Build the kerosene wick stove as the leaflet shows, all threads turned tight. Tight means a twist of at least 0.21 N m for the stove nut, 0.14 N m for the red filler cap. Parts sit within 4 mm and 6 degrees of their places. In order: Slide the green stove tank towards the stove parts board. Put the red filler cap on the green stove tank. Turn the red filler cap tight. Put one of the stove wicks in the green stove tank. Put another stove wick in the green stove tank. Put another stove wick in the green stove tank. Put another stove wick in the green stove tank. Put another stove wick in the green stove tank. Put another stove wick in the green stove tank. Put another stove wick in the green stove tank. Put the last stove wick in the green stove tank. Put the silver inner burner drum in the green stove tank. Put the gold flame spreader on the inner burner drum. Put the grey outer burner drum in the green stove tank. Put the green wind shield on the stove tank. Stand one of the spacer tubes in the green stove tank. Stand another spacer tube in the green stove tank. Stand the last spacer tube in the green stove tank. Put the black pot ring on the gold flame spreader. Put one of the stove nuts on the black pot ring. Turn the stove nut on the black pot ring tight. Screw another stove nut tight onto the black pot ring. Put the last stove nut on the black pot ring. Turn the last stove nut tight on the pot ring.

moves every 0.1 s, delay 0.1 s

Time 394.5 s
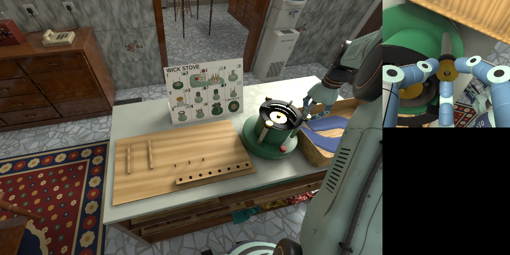C550 R623625373499600500499499400021t500482646i517510647m484509647e581533304 E488550

R500499500500513500500t500499500i501501500m499500500
Rt500497500i502502500m497501500
Rt500496500i503502500m496502500
hold
hold
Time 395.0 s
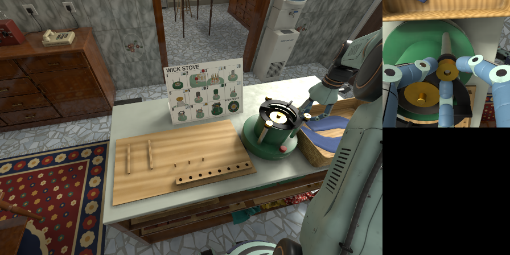C550 R623625373499600500467500405028t500479647i520512647m481511647e581533304 E488550

Rt500499500
R500500500500496500500t500499500
R500500500500475500500
R500500500500453500500
R500500500500442500500
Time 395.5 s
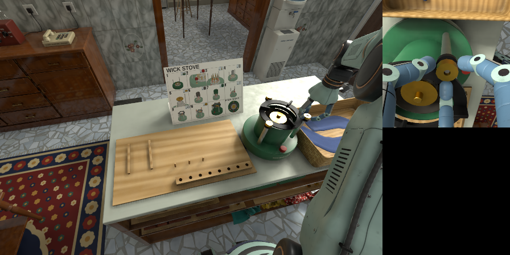C550 R623625373499600500482500402031t500477647i521512647m480512647e581533304 E488550

R500500500500440500500
R500500500500441500500
R500500500500441501500
R500500500500440501500i500499499
R500500500500440500500
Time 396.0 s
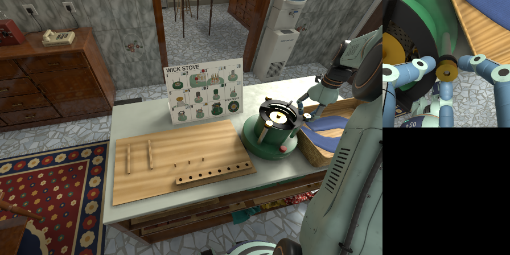C550 R623625373500600499579500439031t500477647i521512647m480512647e581533304 E488550

R500500499500440500500
R500500499500441500500
R500500500500441500500
R500500500499441500500
R500500500499441500500
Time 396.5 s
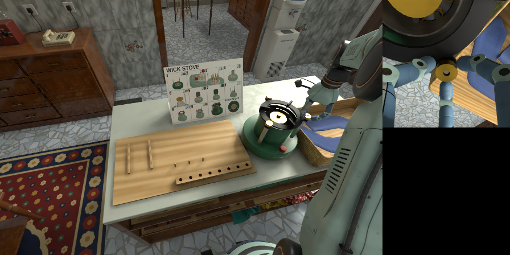C550 R623625373502600500584499555031t500477647i521511646m480512647e580533304 E488550

R500500500500441501500
R500500500500441501500
R500500500500440500500
R500500500500441500500
R500500500499445500500t500505500i496498500m505497500
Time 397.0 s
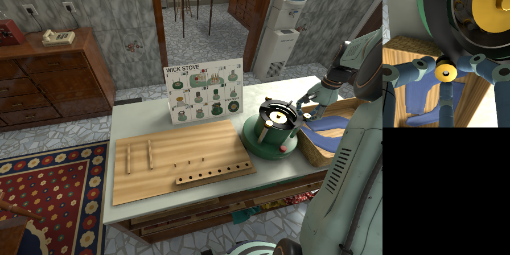C550 R623625373501600501499499600031t500477647i521511646m480512647e580532303 E488550

R500500500499466500500
R500500500500487500500t500505500
Rt500500499i496498500m501500499
Rt500500499i498499500m500500499
Rt500506498i495497498m508496497
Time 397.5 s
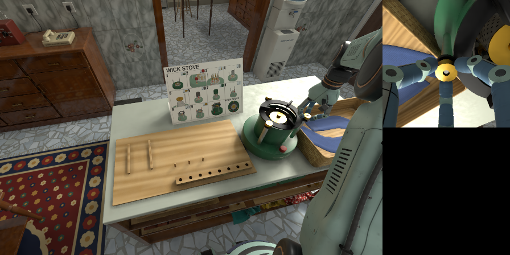C550 R623625373501600501448500585025t500479647i517510647m482510647e580532303 E488550

Rt500511496i490494495m514492494
hold
hold
Ri490494495m512493494
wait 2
R499500500500525500500
R499500500500550500500
R499500500500558500500i489494494
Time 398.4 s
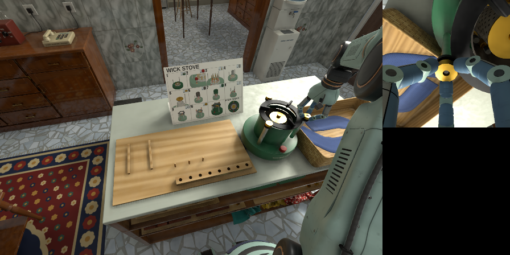C550 R623625373501600501471500596022t500481647i516509646m483509647e580532303 E488550

R499500500500559500500t500511496i488494494m514492493
R499500500500559500500t500512495i486493493m515491492
R499500500500560499500i486492492m516490491
R500500500500559499500
R500500500500559500500
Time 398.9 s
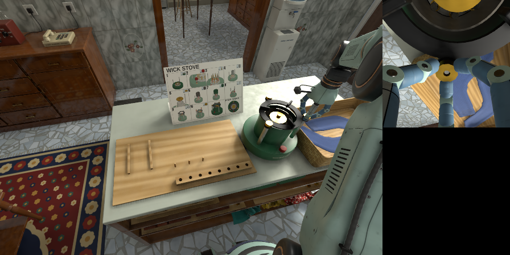C550 R623625373502600499580499560021t500482647i516509646m484510647e580533304 E488550

R500500500500559500500
R500500500500560499500
R500500500500558499500
R500500500500559499500
R500500500500560500500
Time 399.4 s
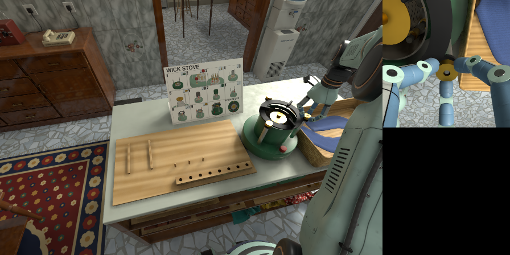C550 R623625373500600498594499465021t500482647i517509646m484509646e581533304 E488550

R500500500500560500500
R500500500500560499500
R500500500500559499500i484493491m514491492
R500500500500558499500
R500500500500555499500t500509496i488494494m511493494
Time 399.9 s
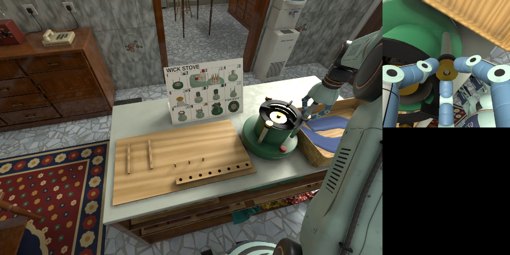C550 R623625373499600499510500401021t500482647i517509646m484509646e581533304 E488550

R500500499500536500500t500503499i496498499m504498499
Rt500499500i501500500m499501500
Rt500497500i503502500m497502500
R500500500t500496500i503502500m497502500
hold
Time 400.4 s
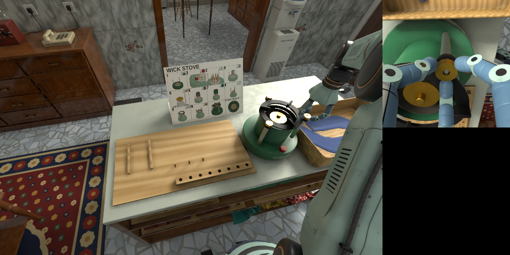C550 R623625373498600500468500405026t500479647i519510646m482510647e581533304 E488550

Rm498501500
hold
R500500500500496500500i500501500
R500500500500476500500
R500500500500453500500
R500500500500443500500
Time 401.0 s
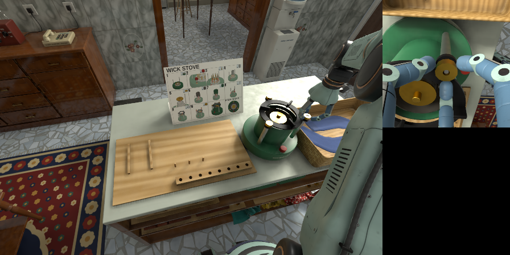C550 R623625373499600500493500400031t500477647i520511646m480512647e581533304 E488550

R500500500500441501500
R500500500500441501500
R500500500500441500500
R500500500500440500500
R500500500500440501500
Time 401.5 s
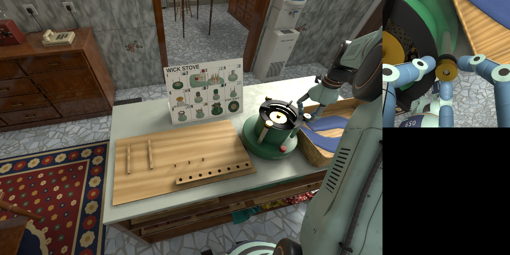C550 R623625373500600498580499440031t500477647i520512646m480512647e581533304 E488550

R500500500500441501500
R500500500500441501500
R500500500500440500500
R500500500500441500500
R500500500499441501500
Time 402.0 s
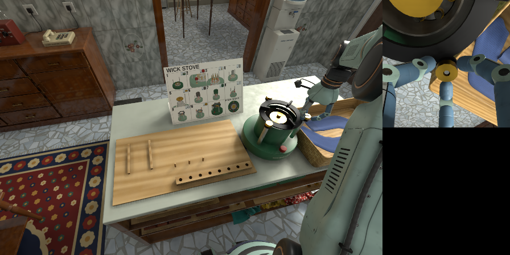C550 R623625373502600499583499556031t500477647i520512646m480512647e580533304 E488550

R500500500499442501500
R500500500500441501500
R500500500500440501500
R500500500500440500500
R500500500500441500500
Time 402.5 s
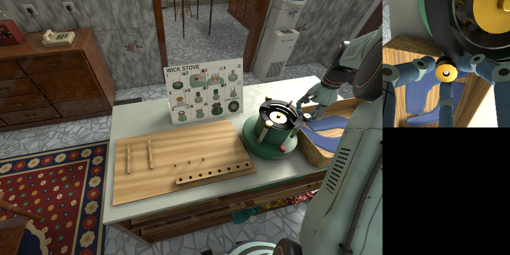C550 R623625373501600500487500599031t500477647i520512646m480512647e580532303 E488550

R500500500500440501500
R500500500500441501500
R500500500500441500500
R500500500500441500500
R500500500500441501500
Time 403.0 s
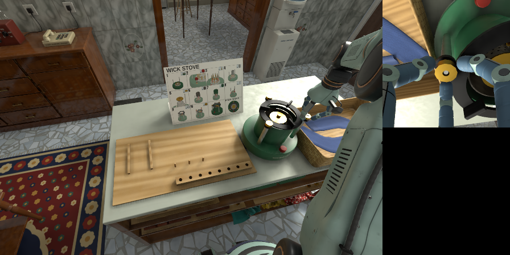C550 R623625373501600501405500532031t500477647i520512646m480512647e580532303 E488550

R500500500500440501500
R500500500500441500500
R500500500500445500500t500506500i496498500m505497500
R500500500500465500500
Rt500506500i496498500
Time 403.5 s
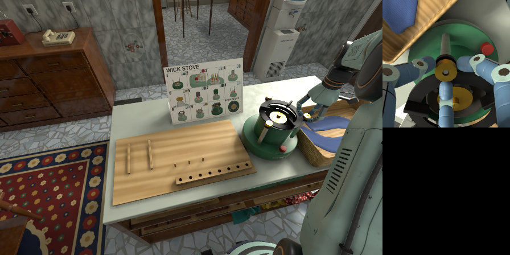C550 R623625373499600501420500440029t500477647i520511646m480511647e581533303 E488550

Rt500501499i498499500
Rt500506497i495496497m507496496
Rt500511495i489493494m512493493
Rt500514494i485491492m516491491
hold
Ri487491493
hold
Rm514491492
R500499500500504500500
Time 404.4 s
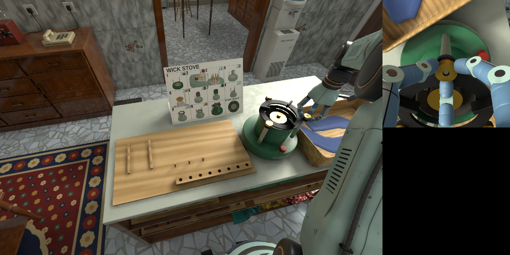C550 R623625373499600501428500431021t500481647i516510646m484509646e581533303 E488550

R500499500500524500500
R500499500500546500500
R500500500500557500500
R500500500500559500500
R500499500500559500500
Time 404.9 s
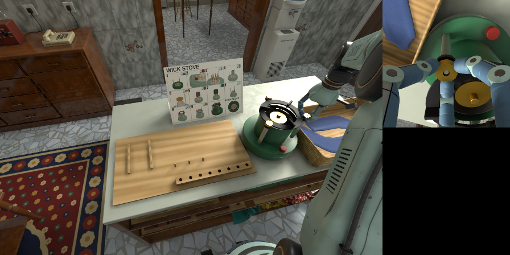C550 R623625373500600502400500504021t500481647i517509646m485510646e580532303 E488550

R500499499500559500500
R499500499500559500500m513489492
R499500500500560500500
R499499500500560500500
R499499499499559500500
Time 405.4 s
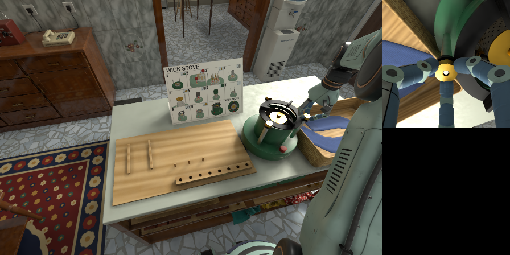C550 R623625373501600501460499592021t500481647i516509646m484510646e580532303 E488550

R500500499499559500500
R500500500500560499500
R499499500500560499500
R499499500500559500500
R499500500500560500500
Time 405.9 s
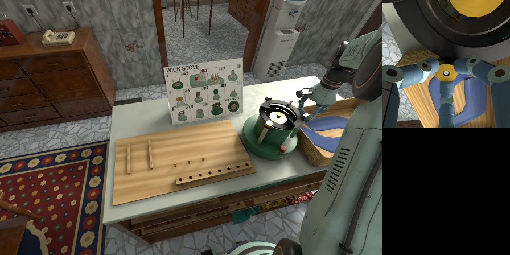C550 R623625373501600499565500576021t500482647i516510646m484510646e580533304 E488550

R499500500500559499500
R499499500500559499500
R499499500500560500500
R499500500500560500500
R499500500500559499500m513488492
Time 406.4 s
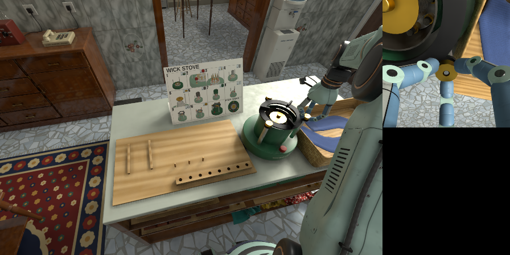C550 R623625373500600498599500487021t500482647i516510646m484510646e580534304 E488550

R499499500500560499500
R499499500500560499500
R500500500500560499500
R500500500500560500500
R499499500500559500500
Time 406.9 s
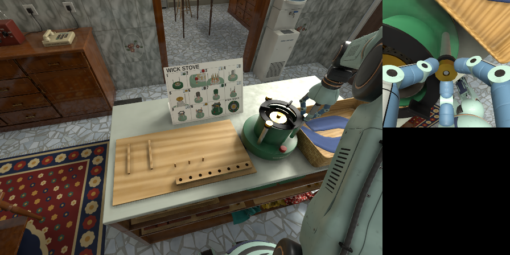C550 R623625373499600499531499405021t500482647i516510646m484510646e581534304 E488550

R499500500500556499500t500510496i490493495m509491495
R500500500500535499500t500503499i496498499m503497499
R500499500500512500500t500499500i501501500m499501500
Rt500497500i503502500m497502500
R500500500t500496499i503502499m497502499
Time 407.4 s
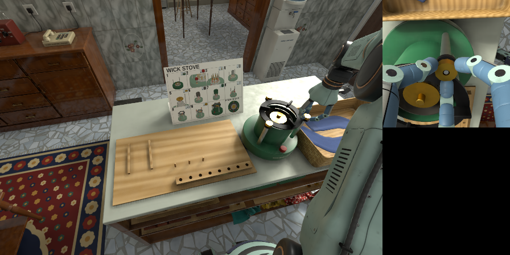C550 R623625373499600500468500405024t500480647i518510647m483511647e581533304 E488550

hold
Ri501500500m498500500
Rt500499500
R500500500500496500500i500500501
R500500500500478500500m499500500
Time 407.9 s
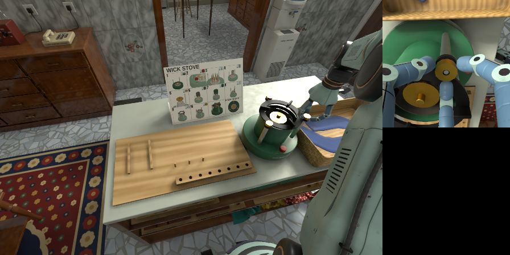C550 R623625373499600500469500405030t500476646i520511646m480512646e581533304 E488550

R500500500500458500500
R500500500500448500500
R500500500500445500500
R500500500500445501500
R500500500499446501500
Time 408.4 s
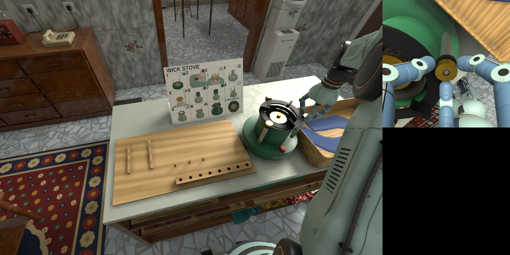C550 R623625373500600499549500413031t500476646i520512647m480512646e581533304 E488550

R500500500500446500500
R500500501500446500500
R500500500500446500500
R500500500500446500500
R500500500500446500500
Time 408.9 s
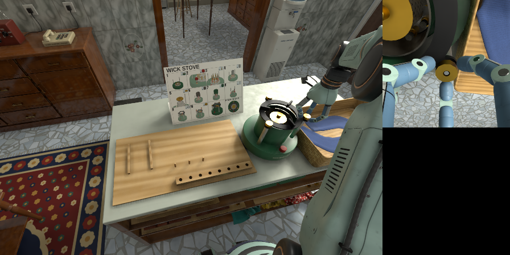C550 R623625373501600499600499506031t500476646i520512647m480512646e580533304 E488550

R500500500499446501500
R500500500499446501500
R500500500500446500500
R500500500500446500500
R500500500500450500500t500505500i496497500m504498500
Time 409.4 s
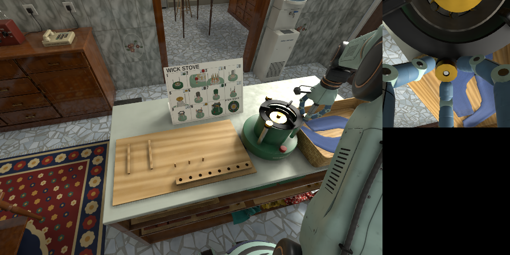C550 R623625373502600500547499588031t500476646i520512647m480512646e580532304 E488550

R500500500500469501500
Ri495497500
R500500500500498500500t500502500i499500500m504498500
Rt500504498i494497497m505497498
Rt500508496i489493494m510494495
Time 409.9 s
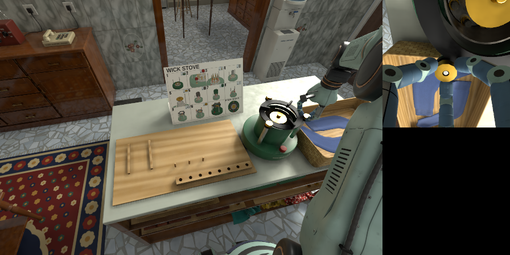C550 R623625373502600501521499598024t500480647i517510647m483510647e580532303 E488550

Rt500510495i486492492m512493493
Rt500508497i489493495m510495495
Ri490494495
hold
hold
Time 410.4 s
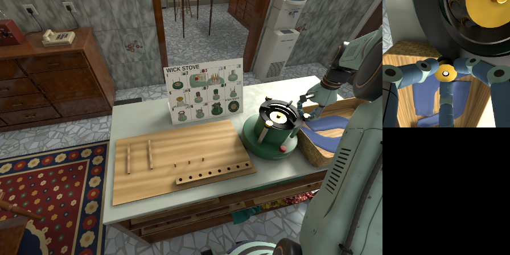C550 R623625373502600501521499598022t500481646i516509646m483510646e580532303 E488550

hold
hold
hold
hold
hold
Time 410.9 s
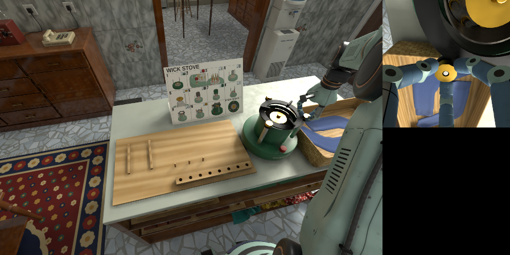C550 R623625373502600501521499598022t500481646i516509646m484510646e580532303 E488550

hold
hold
hold
hold
hold
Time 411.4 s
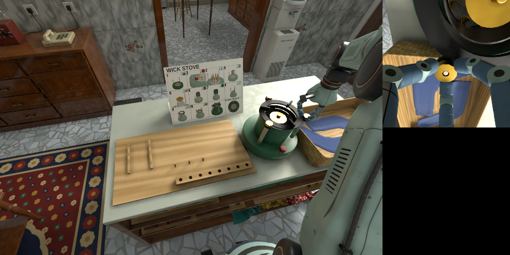C550 R623625373502600501521499598022t500481646i516509646m484510646e580532303 E488550

hold
hold
hold
R500500500500523500500
R500500500500545500500m509494495
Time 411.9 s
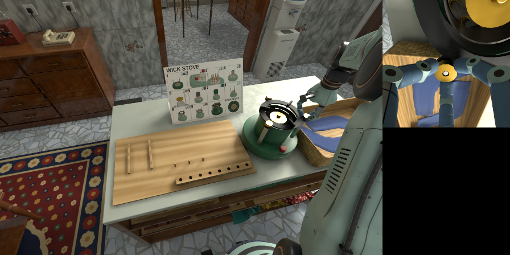C550 R623625373502600501525499597022t500481646i517509646m484510646e580532303 E488550

R500500500500553499500i489494495m509492495
R500500500500553499500t500509496i487493494m510491494
R500500499500554500500t500510495i486492493m511490493
R500500499500554500500
R499499500500554500500t500509496i487494493m509490494
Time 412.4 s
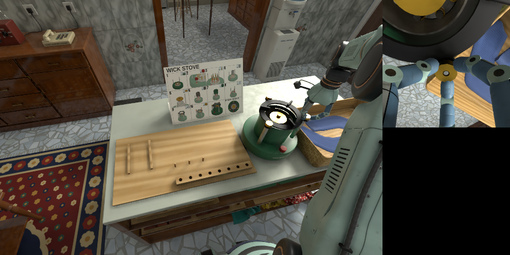C550 R623626373501600499595499532021t500481646i517508646m485511646e580533304 E488550

R499499500500554500500t500508497i487496495m506490496
R500499500500554499500t500509496i485497494m507488495
R500499500500551499500t500510495i484497493m507485494
R500500500500540499500t500511495i482497492m510489493
R500500499500526500500i482500493m511488493
